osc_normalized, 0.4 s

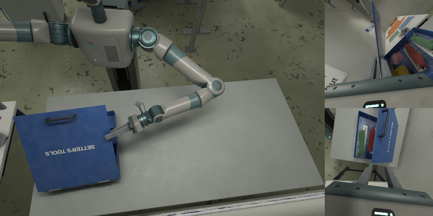R 564 -319 1299, 24 25 -94, 93 22 30, 47. L 574 85 1120, 47 -88 -11, -66 -26 -70, 16. Base. Camera 874 332 2045, -45 1 -89, -6 100 4

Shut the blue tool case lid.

[-0.076, 0.396, -0.013, -0.096, -0.098, -0.045, 0.26, 0.000, 0.000, 0.000, 0.000, 0.000, 0.000, 0.76, 0.000, 0.000, 0.000]
